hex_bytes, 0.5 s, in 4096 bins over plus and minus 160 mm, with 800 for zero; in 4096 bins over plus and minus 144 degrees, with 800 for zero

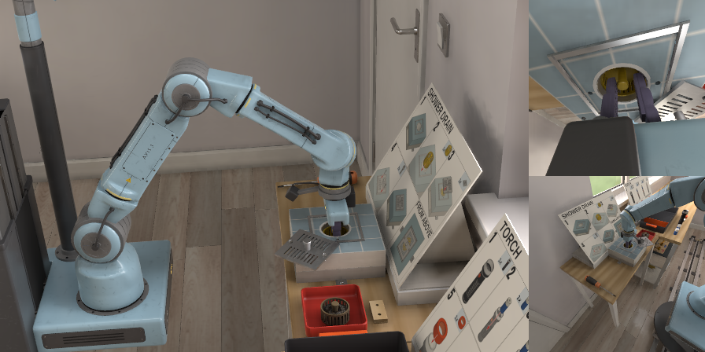R 101 1010 1547, 1 100 1, 4 1 -100, 22. Base. Camera 1078, -3 49 87, 100 5 0

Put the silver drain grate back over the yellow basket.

8007DA707800800800B51800800800
